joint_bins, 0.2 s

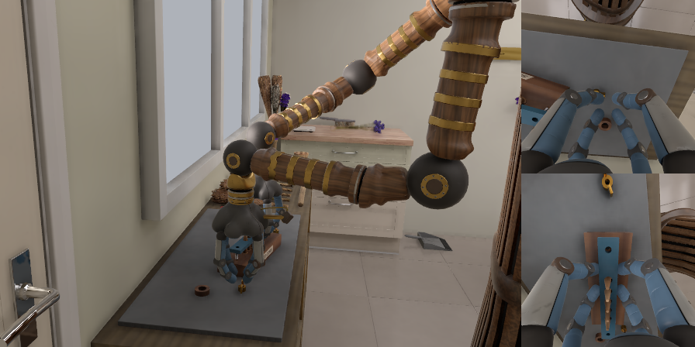R joints 23 53 -106 78 53 -71 -72, 610 -15 83, 1 -3 -100, -75 66 -3, 46, tips 0 -33 178, 33 1 178, 2 32 177, -33 -1 177. L joints -18 -1 19 96 0 -96 -21, 533 244 73, -1 0 -100, -94 35 1, 28, tips 0 23 179, 23 0 178, 0 -24 179, -24 0 179. Torso joints 697. Base. Camera 67 1138 568, 41 -88 -24, -90 -43 3

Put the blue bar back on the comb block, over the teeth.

128 128 128 127 128 129 127 40 128 128 128 128 128 128 128 128 128 128 128 128 128 128 128 128 128 128 128 37 128 128 128 128 128 128 128 128 128 128 128 128 128 128 128 128
